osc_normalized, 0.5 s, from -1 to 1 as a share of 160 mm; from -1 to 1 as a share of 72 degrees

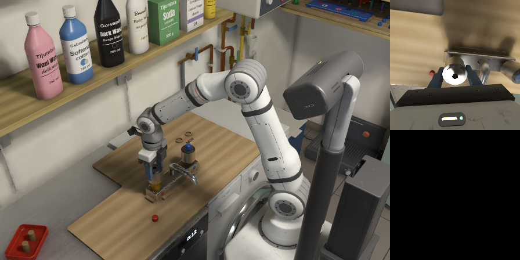R 511 137 126, 0 0 -100, 20 -98 0, 53. Base. Camera -306 886 1147, 51 -61 -61, -77 -64 0

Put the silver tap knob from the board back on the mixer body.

[0.001, 0.000, -0.076, 0.000, 0.001, -0.065, 0.21, 0.000, 0.000, 0.000]
